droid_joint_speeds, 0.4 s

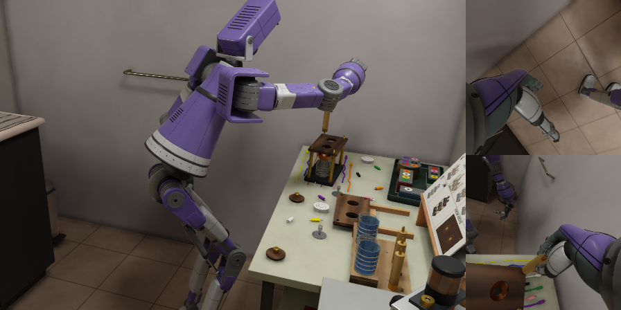R joints 114 8 -65 49 105 -92 -66, 574 33 1031, 0 -1 -100, -32 95 -1, 17, tips 15 28 124, 24 61 125, 6 58 125, -10 42 56. L joints -4 24 13 63 43 -59 19, 17 366 485, -53 -61 -59, -30 -52 80, 96, tips 15 12 123, 21 -106 124, 4 -106 125, -13 -107 122. Torso joints 407. Base. Camera -553 -1482 1512, 38 85 -37, 92 -39 5

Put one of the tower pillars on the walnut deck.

[-0.07, 0.03, -0.01, 0.07, -0.04, 0.07, 0.03, 0.98, 0.000, 0.000, 0.000, 0.000, 0.000, 0.000, 0.000, 0.000, 0.000, 0.000, 0.000, 0.000, 0.00, 0.00, 0.00, 0.00, 0.00, 0.00, 0.00, 0.00, 0.000, 0.000, 0.000, 0.000, 0.000, 0.000, 0.000, 0.000, 0.000, 0.000, 0.000, 0.000, 0.000, 0.000, 0.000, 0.000]
